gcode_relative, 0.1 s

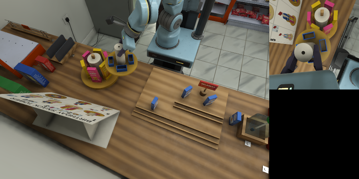R 469 -125 1097, 31 -55 -78, -87 -50 1, 41. Base. Camera 888 171 1604, -42 -25 -87, -40 91 -7

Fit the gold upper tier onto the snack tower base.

G91 G1 X2.2 Y-19.6 Z8.8 A-0.4 B-0.1 C-2.3 S31.8
